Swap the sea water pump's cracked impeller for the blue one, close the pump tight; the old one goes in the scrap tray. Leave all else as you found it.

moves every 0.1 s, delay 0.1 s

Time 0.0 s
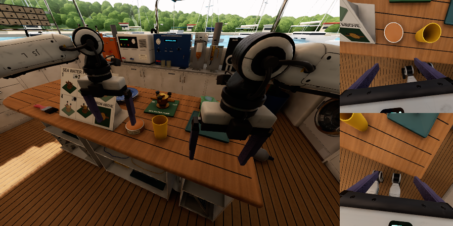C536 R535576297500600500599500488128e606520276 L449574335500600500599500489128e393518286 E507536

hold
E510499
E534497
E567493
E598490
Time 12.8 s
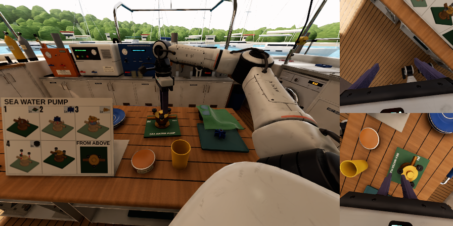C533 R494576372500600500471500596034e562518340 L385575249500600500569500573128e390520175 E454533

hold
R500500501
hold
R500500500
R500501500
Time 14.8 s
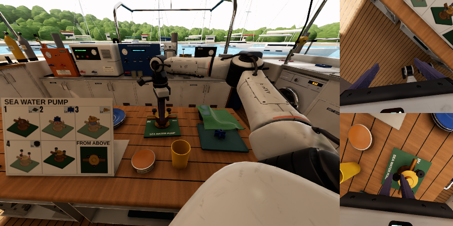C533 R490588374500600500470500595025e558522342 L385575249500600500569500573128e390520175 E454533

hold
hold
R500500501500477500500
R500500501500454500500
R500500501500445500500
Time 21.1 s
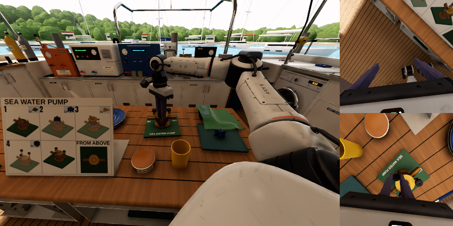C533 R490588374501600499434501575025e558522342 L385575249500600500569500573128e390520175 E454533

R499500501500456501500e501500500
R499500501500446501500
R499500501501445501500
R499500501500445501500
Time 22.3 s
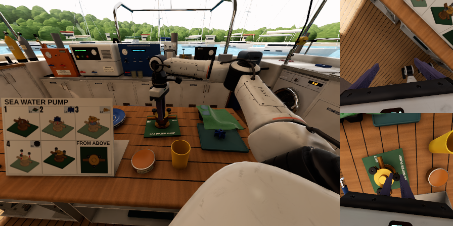C533 R490588374501600500480500402025e558526343 L385575249500600500569500573128e390520175 E454533

R499500501500445501500
R499500501500445501500
R499500501500444500500
R499500501500444500500e499499500
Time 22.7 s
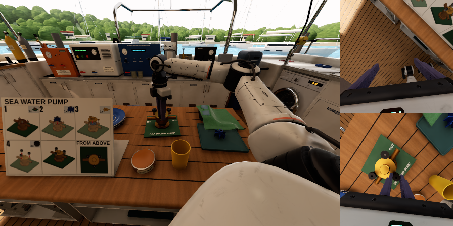C533 R490588374500600500559500419025e558527343 L385575249500600500569500573128e390520175 E454533

R499500501499445500500
R499500501499445500500
R499500501500444500500
R499500501500444500500
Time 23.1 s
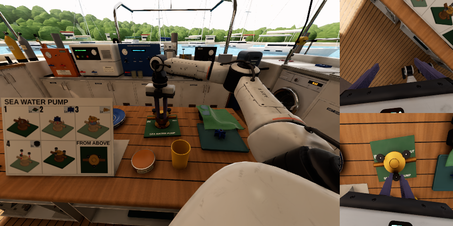C533 R490588374500600499599500490025e558527343 L385575249500600500569500573128e390520175 E454533

R499500501500448500510
R499500501500468501509
R499500501500489501500
hold
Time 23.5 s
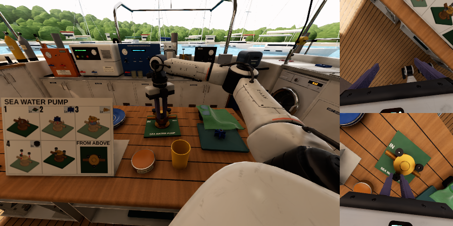C533 R490588374500600499583500555025e558529344 L385575249500600500569500573128e390520175 E454533

hold
hold
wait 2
R500500500500523500500e500495499
R500500500500546500500
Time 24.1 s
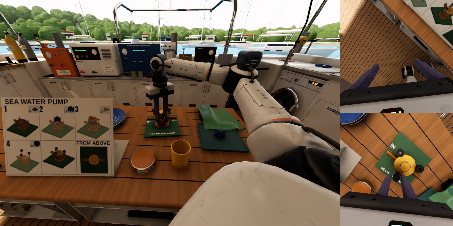C533 R490588374500600500582500557034e558529344 L385575249500600500569500573128e390520175 E454533

R500499500501554500500
R500500500500554500500
R500500500500555500500
R500500500500555500500e499497500
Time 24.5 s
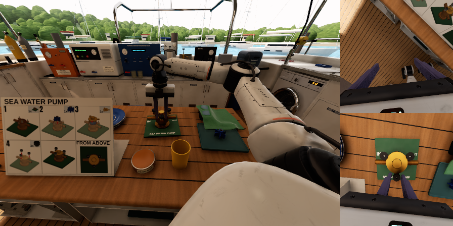C533 R490587374500600500599500485034e558527343 L385575249500600500569500573128e390520175 E454533

R500500500500555500500
R500500500500555500500
R500500500500554500500e500496499
R500500500500554500500
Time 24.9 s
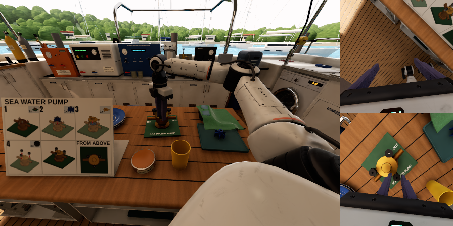C533 R490588374500600500546500411034e558526343 L385575249500600500569500573128e390520175 E454533

R500500500500555500500
R500500500500555500500
R500500500500555500500
R500500500500555500500e500495499
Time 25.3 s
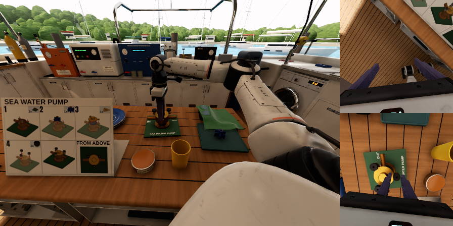C533 R490588374500600500465500406034e558526343 L385575249500600500569500573128e390520175 E454533

R500500500500555500500
R500499500501555500500
R500500500501554500500
R500500500500554500500
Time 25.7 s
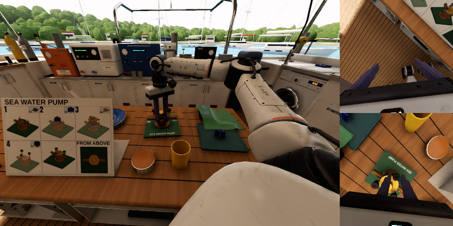C533 R490588374500600500411500454034e558524343 L385575249500600500569500573128e390520175 E454533

R500500500500555500500e499495499
R500500500500555500500
R500500500500555500500
R500500500500551500500
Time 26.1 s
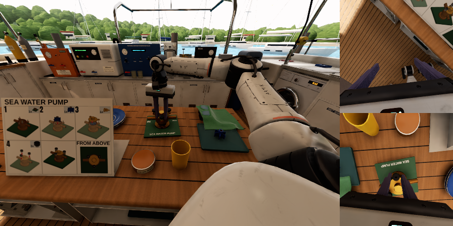C533 R490588374500600500411500545034e558523342 L385575249500600500569500573128e390520175 E454533

R500500500500531500500
R500500500500511500500
hold
R500500500500500500466
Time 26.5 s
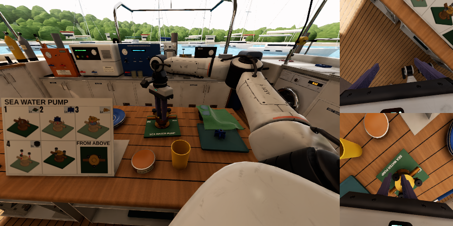C533 R490588374500600500434500575034e558523342 L385575249500600500569500573128e390520175 E454533

hold
hold
hold
hold
hold
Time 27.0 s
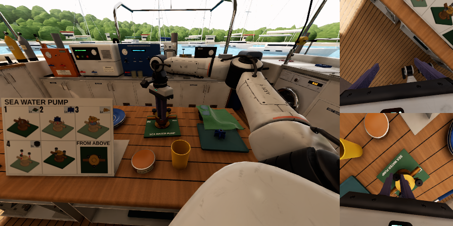C533 R490588374500600500434500575025e558523342 L385575249500600500569500573128e390520175 E454533

R499500501500496500500
R499500501500476500500e500498499
R499500501500456500500
R499500501500447500500
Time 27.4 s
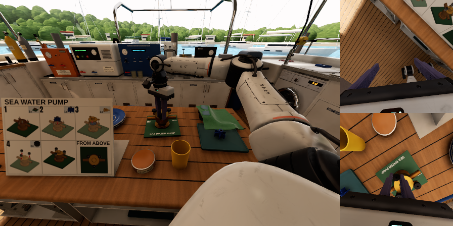C533 R490588374500600500418501557025e558522342 L385575249500600500569500573128e390520175 E454533

R499500501500445501500
R499500501500444501500
R499500501500444500500e500501500
R499500501500445500500
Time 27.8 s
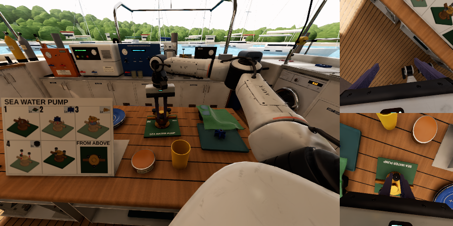C533 R490588374501600500402500478025e558524343 L385575249500600500569500573128e390520175 E454533

R499500501500445501500
R499500501500444501500
R499500501500445500500e500501500
R499500501499445500500
